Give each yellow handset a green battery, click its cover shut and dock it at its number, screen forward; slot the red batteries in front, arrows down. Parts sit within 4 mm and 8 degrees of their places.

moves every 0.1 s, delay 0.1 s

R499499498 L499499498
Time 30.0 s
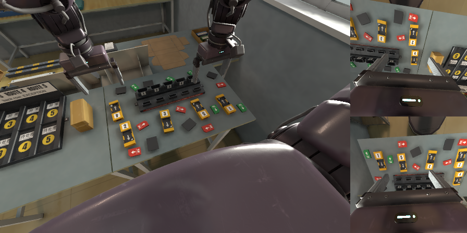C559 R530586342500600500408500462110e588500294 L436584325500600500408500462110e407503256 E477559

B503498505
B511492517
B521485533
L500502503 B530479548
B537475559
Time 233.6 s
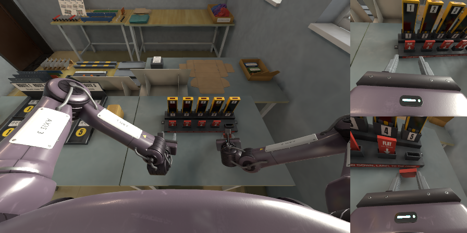C555 R573665329534559573592462488041e611565279 L489648324512551585599500486055e424563304 E500554

R499498499505504508500
R498498498509509517500e504513490
R498499498512513523500e507520483
R500503497510511519500e505521484
R499506498507506511500e502517489
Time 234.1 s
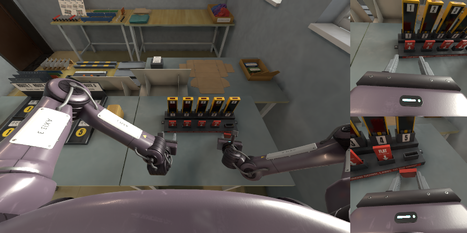C555 R573665329529557577595492470041e613573273 L489648324512551585599500486055e424564304 E500554

R499505499503502505500e500512493 L499499499
R499503499e500507495
hold
R499500498
hold
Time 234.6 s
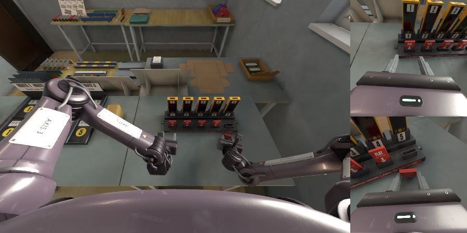C555 R573668329527556578594500467041e613576271 L489648324512551585599500486055e424563304 E500554

hold
R499500499500500500510
hold
R499500498
R498502495
R497504492e497508499
R496504491500500500490e497509498
R496505490e496510498
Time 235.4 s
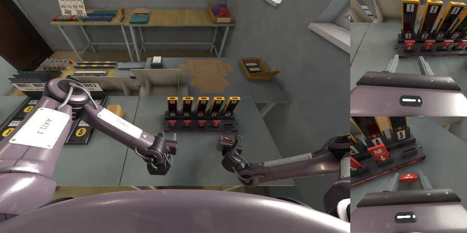C555 R573669327528556578594500467051e612579271 L489648324512551585599500486055e424563304 E500554

R496506491e496511497
R496507492e496511497
R497507494e497509498
R497506495500500500514e497508498
Re498505498
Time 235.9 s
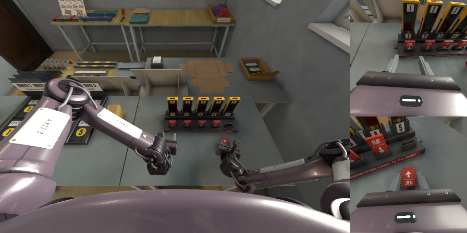C555 R571672324527556578594500467041e611584270 L489648325512551585599500486055e424563304 E500554

hold
hold
hold
hold
R499497499
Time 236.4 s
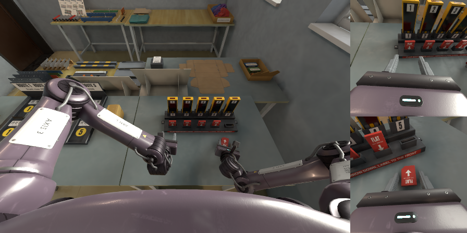C555 R571674324528556578594500467055e610584269 L489648325512551585599500486055e424563304 E500554

R499492499e504499494
R499487498499500500503e509497488
R499488497494500502500e517488480
R498490498490500504500e522480474
R498491497488500505500e522479470
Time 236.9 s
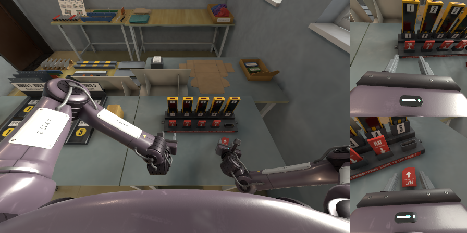C555 R571669324526561574594500466058e617579261 L489648324512551585599500486055e424563304 E500554

R498493497488500505500e518482472
R498496497488500504500e512489477
R498497496488500504500e507495483
R499498495488500504500e503499490
R499498496489500504500e500502498
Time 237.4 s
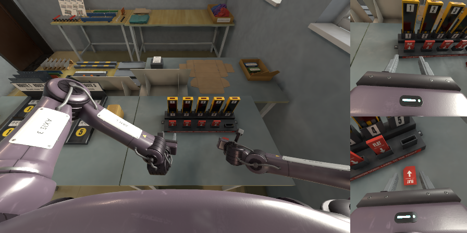C555 R570667323521578559594500466058e623574250 L489648325512551585599500486055e424563304 E500554

R500499496489500504500
R500499496491500502500
R499499497495500501500
hold
hold
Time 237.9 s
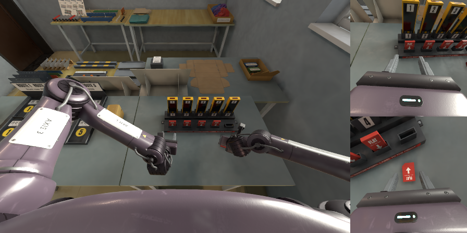C555 R570666321517587547594500466058e623575251 L489648324512551585599500486055e424563304 E500554

hold
hold
hold
R499500500
hold
hold
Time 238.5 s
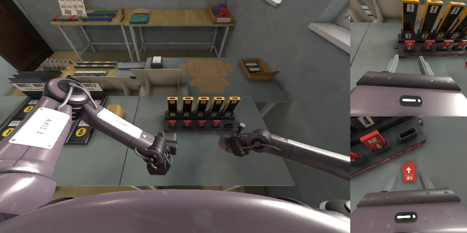C555 R570666322517587547594500466058e622575252 L489648324512551585599500486055e424563304 E500554

R499509500
R499519501500499499500
R500520501
R500515500500500500460
R499508499500500500460
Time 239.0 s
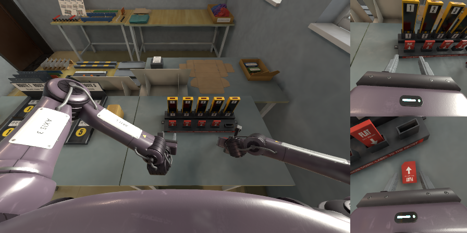C555 R570674323517587547594500467058e621578253 L489648324512551585599500486055e424563304 E500554

R499502499500500500460
R499499498500500500460
R499499498500500500460
R499499499500500500490
R499498500500500500490
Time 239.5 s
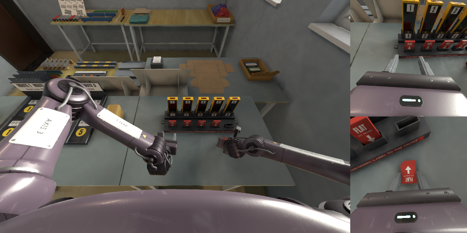C555 R570675322517587547594500467041e621579253 L489648324512551585599500486055e424563304 E500554

R499493500501500500490
R500486500502502502500
R502477504506513509500
R503471509511525516500
R505473512514532522500
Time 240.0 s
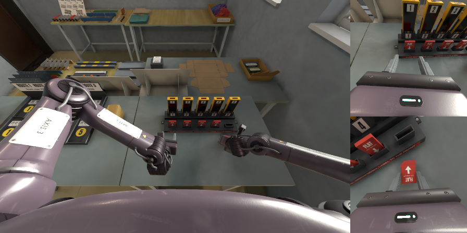C555 R571668324515585550588511454041e622576251 L489648324512551585599500486055e424563304 E500554

R506479514515535526500
R505483515515535529500
R505486515515535530500
R506487515514534531500
R506488515514533532500
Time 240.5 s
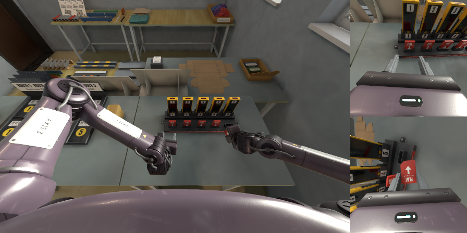C555 R574657333510575565516563424041e626570244 L489648325512551585599500486055e424563304 E500554

R506489514513532534500
R505490514513530535500
R505491514512529536500
R506492514512528537500
R506492514511527537500
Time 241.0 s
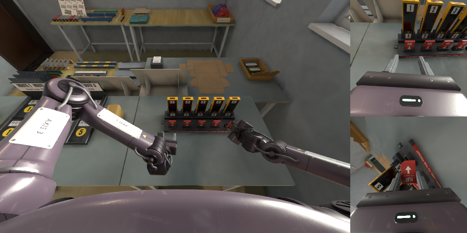C555 R578653342504563577433559455041e626570241 L489648325512551585599500486055e424563304 E500554

R505493513510526538500
R504495512509523537500
R504498511508519533500e498507502
R503501508506513525500
R502504505504509516500
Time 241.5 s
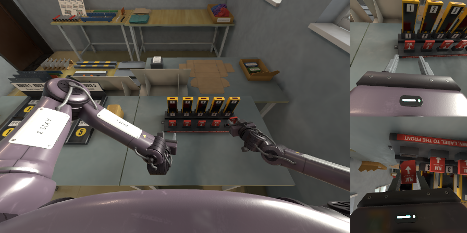C555 R581651349500552586400507495041e625573241 L489648325512551585599500486055e424563304 E500554

R500505501502505508500
R499503499
hold
hold
R499499499
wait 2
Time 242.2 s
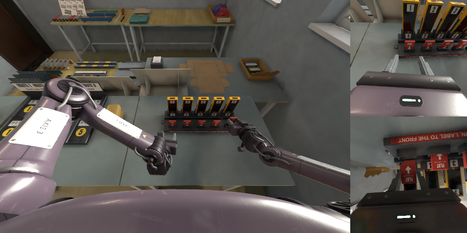C555 R581653349500550586400500499041e624575241 L489648324512551585599500486055e424563304 E500554

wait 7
R499504498501500500500
R500509497
R499510497
R500509498
R499509499
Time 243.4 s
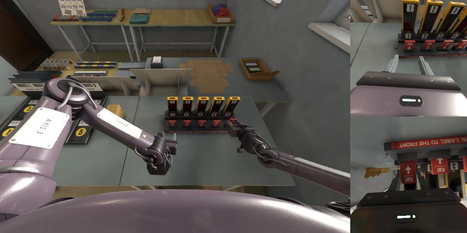C555 R582657349500550587400500499041e623578242 L489648325512551585599500486055e424563304 E500554

R498509499
R499507499
R499505499
hold
hold
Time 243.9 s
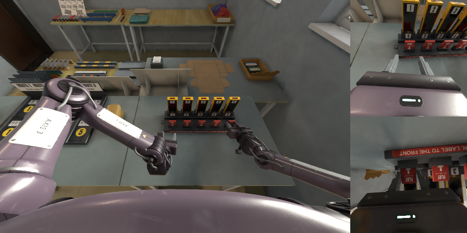C555 R582661349500549587400500499041e622581242 L489648325512551585599500486055e424563304 E500554

hold
R499501498500500500514
hold
hold
hold
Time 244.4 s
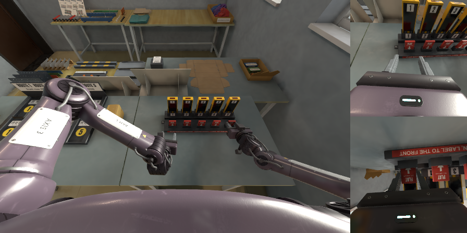C555 R582662349500549587400500499052e622581242 L489648325512551585599500486055e424563304 E500554

hold
hold
R499496497
R499492492
R500485486496500500500
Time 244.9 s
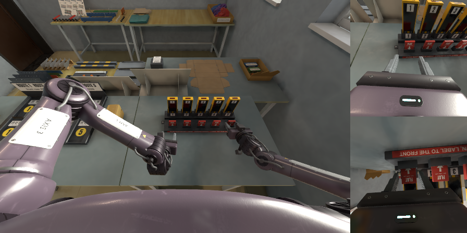C555 R581661348500549587400500499055e622581242 L489648324512551585599500486055e424563304 E500554

R502476481489500500500
R502475478482500500500
R502483478478500500500
R504490478476500500500
R505494478474500500500
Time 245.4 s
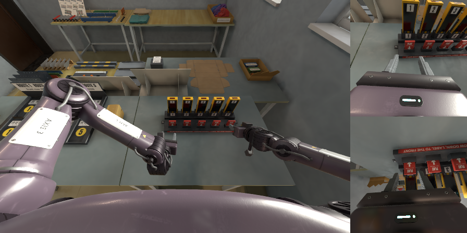C555 R583651337499575566400500499055e628561239 L489648325512551585599500486055e424563304 E500554

R506495477473500500500
R506495475472500500500
R506496474472500500500
R505498475473500499500
R503499477476500500500e489519530
